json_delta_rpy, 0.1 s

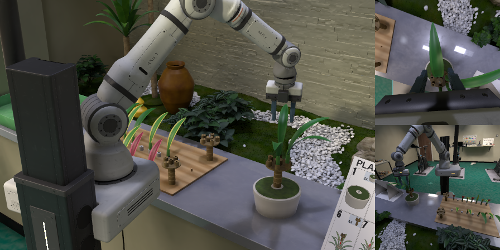R 563 -342 302, 11 3 -99, 22 -97 0, 46. Base. Camera -988 -831 999, 80 44 -41, 47 -88 -2

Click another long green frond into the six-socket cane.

{"arm": {"position": {"x": 1.5, "y": 7.8, "z": 6.8}}}
